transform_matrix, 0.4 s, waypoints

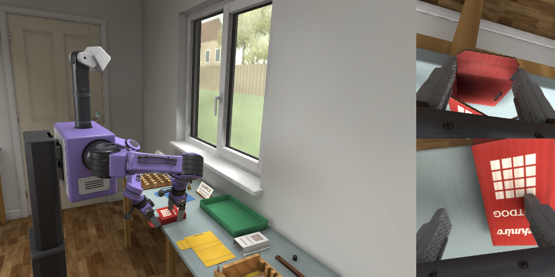R 444 -65 816, 0 20 -98, 0 98 20, 91. L 348 -19 779, 50 1 -87, -1 100 0, 69. Base. Camera -163 -1161 1486, 57 79 -22, 82 -58 4
right matrix: -1.000 0.003 -0.003 0.444 0.003 0.979 0.203 -0.065 0.004 0.203 -0.979 0.816; gripper: 0.091
left matrix: -0.865 -0.008 0.502 0.348 -0.006 1.000 0.006 -0.019 -0.502 0.003 -0.865 0.779; gripper: 0.069
base: 0.000 0.000 0.000

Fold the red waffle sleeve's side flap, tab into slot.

right matrix: -1.000 0.011 -0.001 0.444 0.010 0.946 0.324 -0.019 0.005 0.324 -0.946 0.813
left matrix: -0.864 -0.004 0.503 0.348 -0.002 1.000 0.004 -0.018 -0.503 0.003 -0.864 0.778; gripper: 0.066
